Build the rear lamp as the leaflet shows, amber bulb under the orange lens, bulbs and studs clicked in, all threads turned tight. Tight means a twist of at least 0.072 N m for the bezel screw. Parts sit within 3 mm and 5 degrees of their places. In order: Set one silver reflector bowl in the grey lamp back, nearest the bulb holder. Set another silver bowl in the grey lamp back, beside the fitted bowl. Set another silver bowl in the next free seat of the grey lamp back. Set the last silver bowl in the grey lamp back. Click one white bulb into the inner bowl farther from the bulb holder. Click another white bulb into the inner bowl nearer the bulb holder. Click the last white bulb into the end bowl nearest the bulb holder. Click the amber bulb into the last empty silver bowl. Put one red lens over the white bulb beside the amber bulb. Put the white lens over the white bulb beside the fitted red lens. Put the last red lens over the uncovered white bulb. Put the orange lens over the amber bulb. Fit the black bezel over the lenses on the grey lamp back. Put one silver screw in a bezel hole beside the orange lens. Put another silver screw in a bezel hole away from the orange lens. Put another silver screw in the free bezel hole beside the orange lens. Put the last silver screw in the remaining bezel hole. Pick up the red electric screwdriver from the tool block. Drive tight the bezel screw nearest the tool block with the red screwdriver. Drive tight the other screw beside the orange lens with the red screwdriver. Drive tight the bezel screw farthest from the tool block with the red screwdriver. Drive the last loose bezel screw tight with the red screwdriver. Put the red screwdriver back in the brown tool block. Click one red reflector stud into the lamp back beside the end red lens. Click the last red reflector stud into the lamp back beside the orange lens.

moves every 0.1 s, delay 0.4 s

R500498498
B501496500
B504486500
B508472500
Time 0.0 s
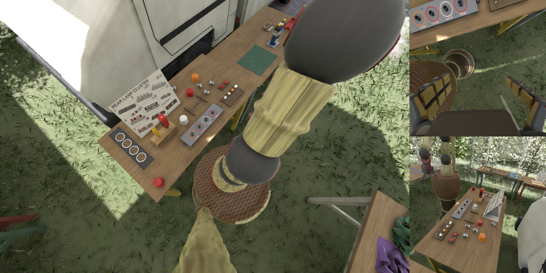C567 R574678356500600500580500560132e539531295

B512459500
B515449499
R503501503 B517442499
B517440499
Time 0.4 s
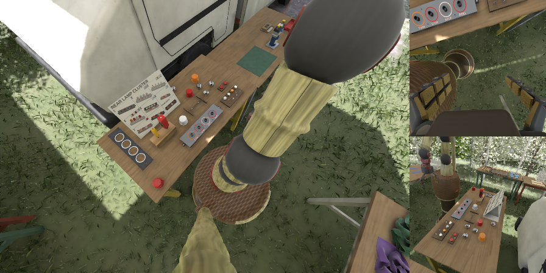C567 R575677356500600501580499560132e540530296

B516442500
B515448500
B512457500
B509470500
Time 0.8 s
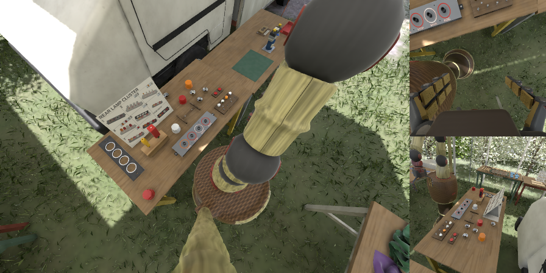C567 R575678356500600500580500560132e538531293

B504484500
hold
hold
hold
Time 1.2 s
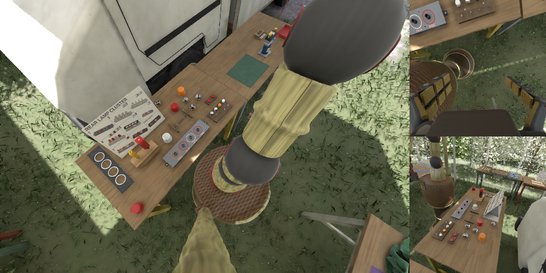C567 R574678354500600500580500560132e537531292

hold
hold
hold
hold
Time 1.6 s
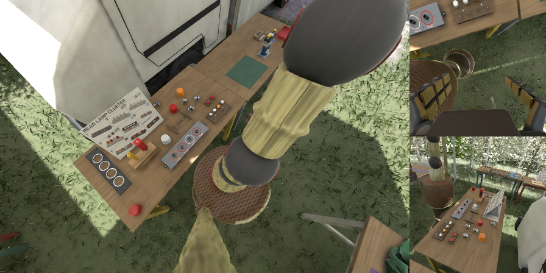C567 R574677355500600500580500560132e539530294

hold
hold
hold
hold
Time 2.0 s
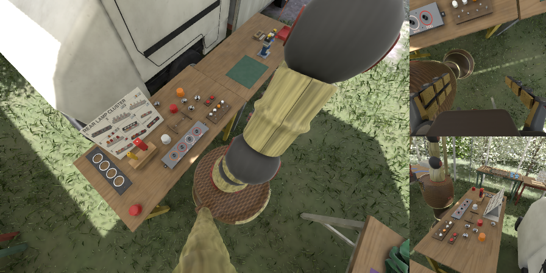C567 R574678355500600500580500560132e539531295

R500503499e500505501
R500511499e500512501
R500519498e501519501
R500523498e501523503
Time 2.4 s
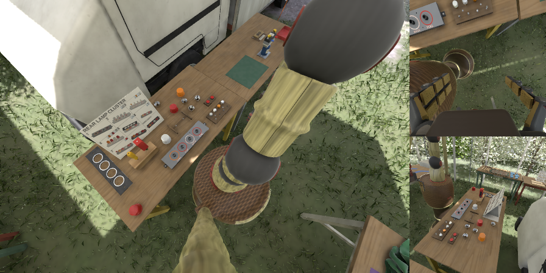C567 R574678356500600500580500560132e539531295

R500525498e502523503
R499522498e501522502
R500519499e500521500
R500518499e500521500
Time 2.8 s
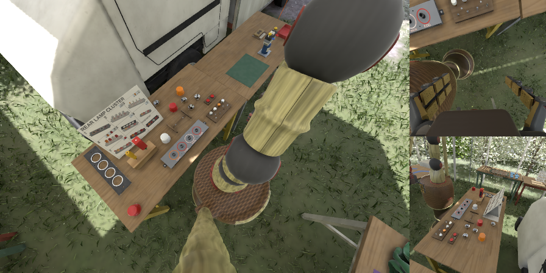C567 R575678356500600500580500560132e540530296

R500520498e500521501
R500519498e500521500
R500519499e500521500
R500517499e499521499
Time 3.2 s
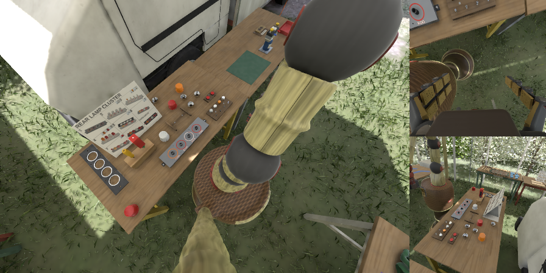C567 R574679356500600500580500560132e540530296

R499512499e497519496
hold
R500499498
hold
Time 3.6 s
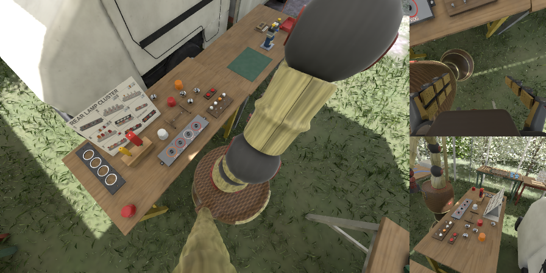C567 R575679356500600500580500560132e540530296

hold
hold
R491501507500499500460
R481503516500499500460
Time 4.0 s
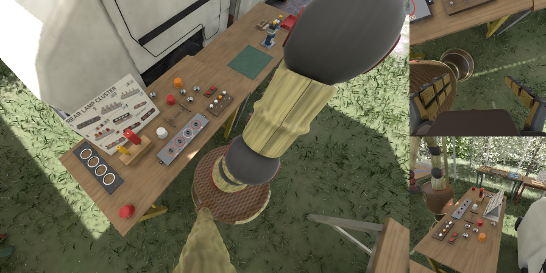C567 R575677356500600500580500560132e539531295

R471506525500498500460
R465507531500497500500
R462508534501496501500
R461507535501497501460
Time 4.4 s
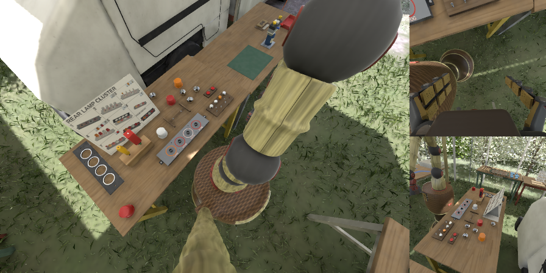C567 R572678358500600500580500560132e539531296

R461508535501497501460
R460508536501496501460
R460508535501496501467
R460507535501497501500
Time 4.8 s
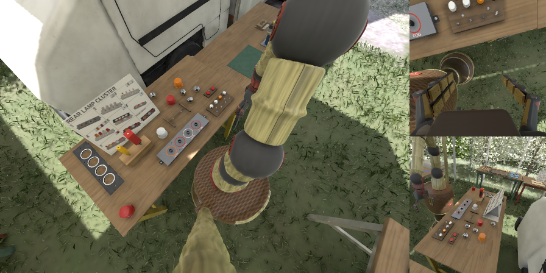C567 R558682371501600499577500564115e538533305

R461507535501497501500
R461507536501497501500
R461508536501497501500
R460508536501497501500
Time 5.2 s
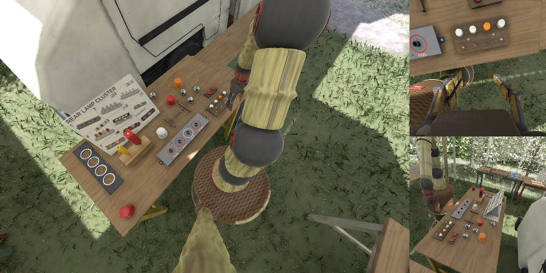C567 R542686386501600499574500567078e533537316

R460507536501496501500
R461507536501496501500
R461507536501497501500
R461508536501497501500
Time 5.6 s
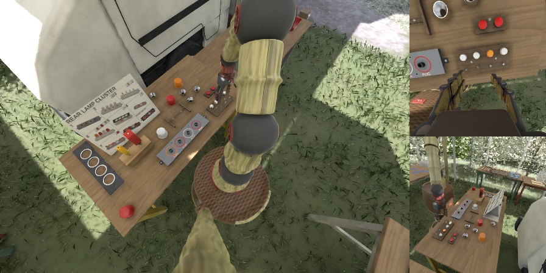C567 R526689401501600499571500570068e527543328

R461507536501497501500
R461508536501497501500
R461510536501497501500
R462512534501497500500
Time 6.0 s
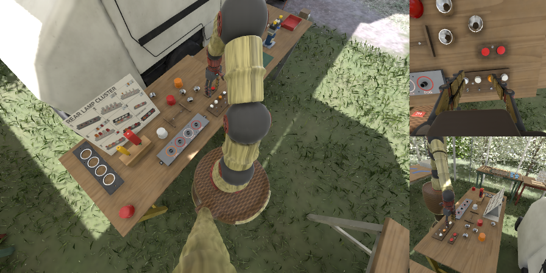C567 R509693417501600499568500573068e520551340

R467515529501498500500
R474516524
R485516514
R494513505
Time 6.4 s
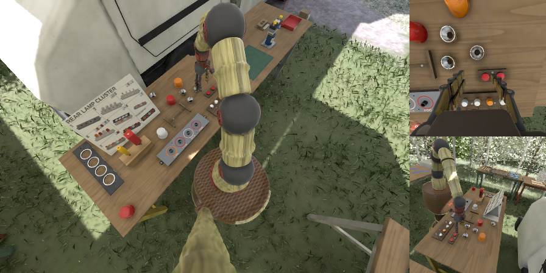C567 R493698432500600499565501576068e512561351

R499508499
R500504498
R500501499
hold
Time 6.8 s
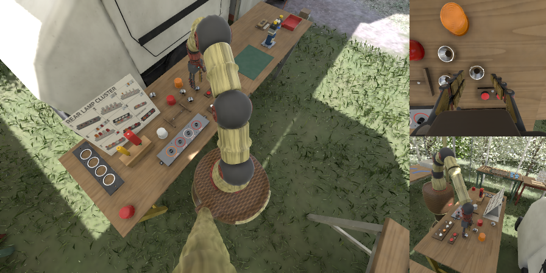C567 R484705440501600499564500577068e506572358

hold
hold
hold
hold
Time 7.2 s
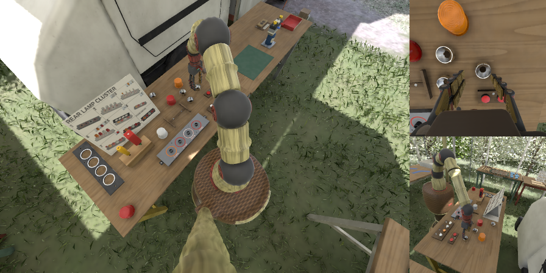C567 R484707441500600500564500577068e505574360

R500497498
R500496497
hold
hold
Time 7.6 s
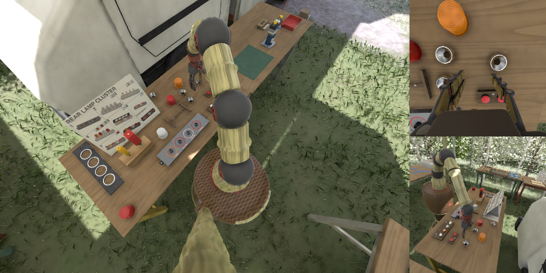C567 R484707441500600500564500577068e505574360

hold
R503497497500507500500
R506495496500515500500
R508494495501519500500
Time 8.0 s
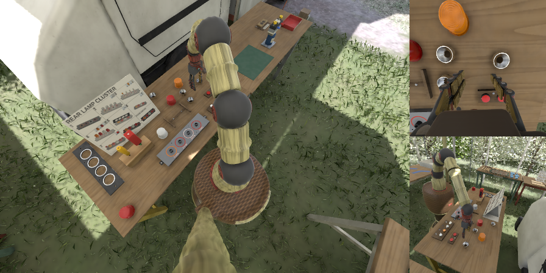C567 R484707440500600500564500577068e505573360

R507495494501519500500
R507496494500519500500
R507496495500519500500
R507495495500519500500
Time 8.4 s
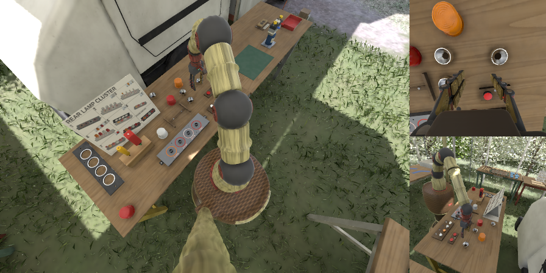C567 R485706440500600500574500568068e506572359

R506495495500518500500
R506495495500518500500
R507495494500519500500
R507495494500519500500
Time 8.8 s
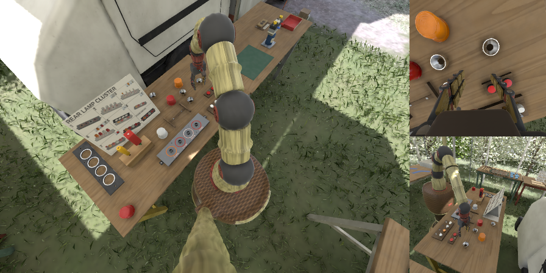C567 R488705438500600500589500545068e508570358

R507495495500519500500
R507495495500519500500
R507495495500519500500
R507495494500518499500
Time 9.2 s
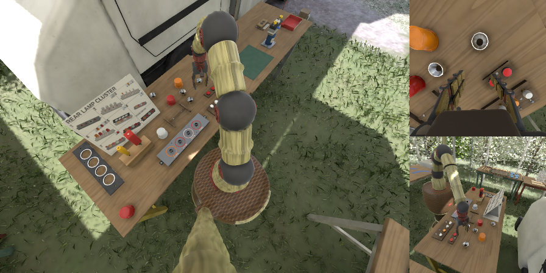C567 R491704436500600500598500519068e509568356

R507495494500518499500
R507496495500519500500
R507496495500519500500
R507496494500519500500
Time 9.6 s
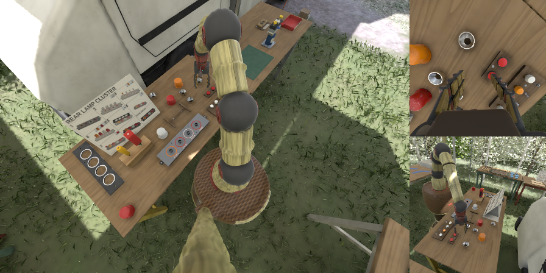C567 R494702435500600500600500491068e511566355

R507496494500518500500
R508497494500518500500
R508498495500518500500
R508501494500514500500
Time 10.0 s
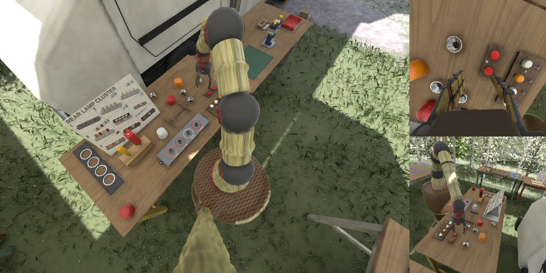C567 R497701433500600500593500464068e512565354

R509505494500509500500
R507509494
R504511497
R501509498
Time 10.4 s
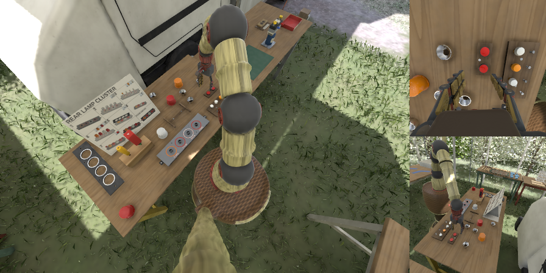C567 R500701431500600500581500441068e514563353

R500505499
hold
R500499498
R500498498500501500500
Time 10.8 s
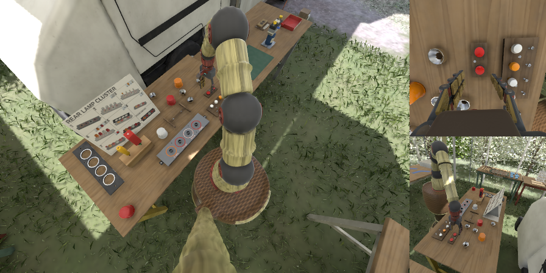C567 R503706430500600500578500437068e515564353

hold
hold
R497497503500492500500
R495496507500484500500
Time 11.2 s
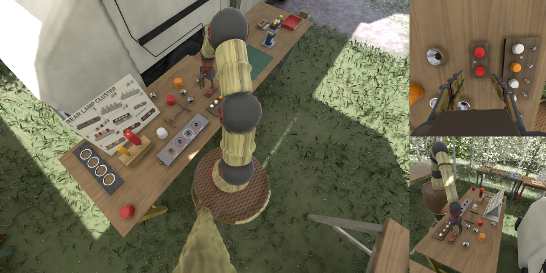C567 R503707430500600500578500437068e515565354

R494495510500481500500
R495495511501481500500
R495494510501481500500
R494495509500481500500
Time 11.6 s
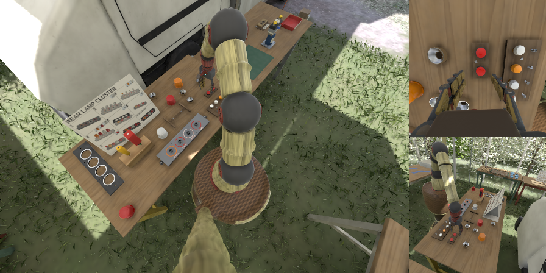C567 R502706431500600500582500442068e515566355

R494494510500481500500
R494495510500481500500
R494495510501481500500
R494495510501481500500
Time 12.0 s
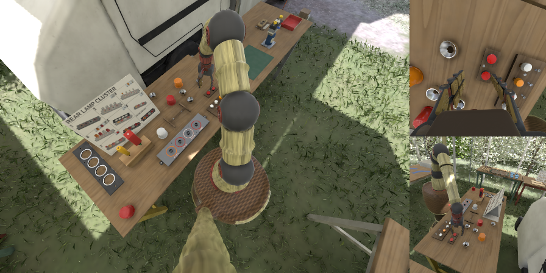C567 R500705436500600500594500467068e514567356

R494495510500481500500
R495496509500481500500
R495496510500481500500
R495494510500481500500
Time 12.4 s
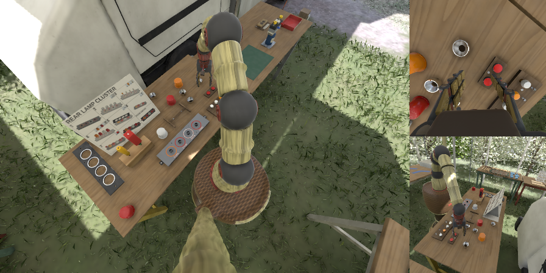C567 R497704440500600500600500495068e513569358

R494495510500481500500
R494495510501482501500
R495496510501482501500
R495496509500481500500
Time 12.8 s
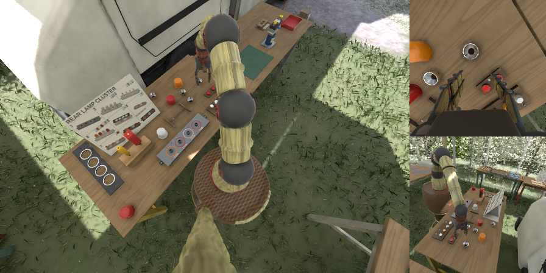C567 R495703445500600499597500523068e512572360

R495496510500481500500
R494496510500481500500
R494497510501481500500
R494498510501482500500
